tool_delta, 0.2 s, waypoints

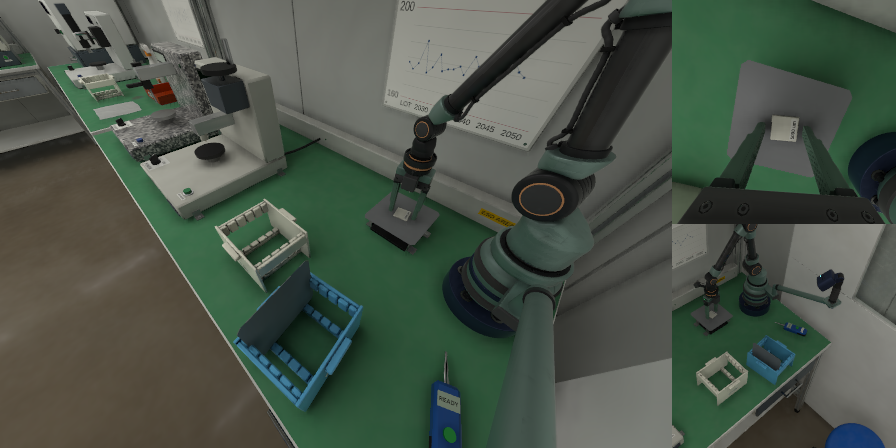R 185 429 445, -1 100 1, 85 1 -53, 54. Camera 1326, 0 74 68, 100 0 0

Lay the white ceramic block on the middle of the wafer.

R503492480505502500500
